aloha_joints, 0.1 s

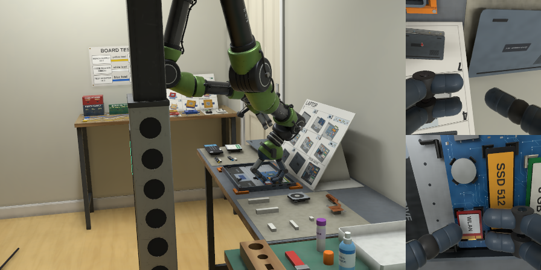R joints -45 17 47 30 -95 39, 303 92 818, -6 2 -100, 100 -1 -6, 18, tips 0 -18 129, 12 17 131, -12 17 131. L joints 11 -26 108 -63 -56 -65, 390 390 970, 50 27 -82, -7 96 27, 18, tips 0 19 129, 12 -17 131, -12 -17 130. Torso joints 830. Base. Camera -182 -1409 1327, 16 97 -20, 98 -17 -4
[0.198, -0.450, 1.888, -1.092, -0.985, -1.131, 0.14, 0.000, 0.019, 0.129, 0.012, -0.017, 0.131, -0.012, -0.017, 0.130, -0.788, 0.289, 0.821, 0.526, -1.666, 0.687, 0.14, 0.000, -0.018, 0.129, 0.012, 0.017, 0.131, -0.012, 0.017, 0.131, 0.830, 0.000, 0.000, 0.000]

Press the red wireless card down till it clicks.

[0.198, -0.451, 1.889, -1.092, -0.985, -1.130, 0.14, 0.000, 0.019, 0.130, 0.012, -0.018, 0.131, -0.012, -0.017, 0.130, -0.841, 0.192, 1.015, 0.443, -1.618, 0.772, 0.14, 0.000, -0.018, 0.129, 0.012, 0.017, 0.131, -0.012, 0.017, 0.130, 0.830, 0.000, 0.000, 0.000]
